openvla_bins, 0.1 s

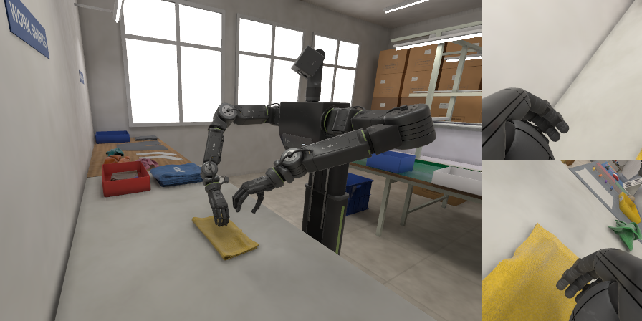R -77 235 926, -2 97 23, 49 21 -85, 50, tips 12 8 104, 18 70 105, 4 70 105, -11 71 102, -23 73 92. L 16 146 714, -27 94 21, 96 24 15, 39, tips 12 -13 104, 18 -66 105, 3 -65 105, -11 -66 102, -23 -67 92. Base. Camera 514, 3 -97 -24

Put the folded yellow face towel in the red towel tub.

128 136 130 128 127 128 158 128 128 128 128 128 128 128 128 128 128 128 128 128 128 128 128 128 128 128 128 128 124 128 128 128 128 128 128 128 128 128 128 128 128 128 128 128 128 128 128
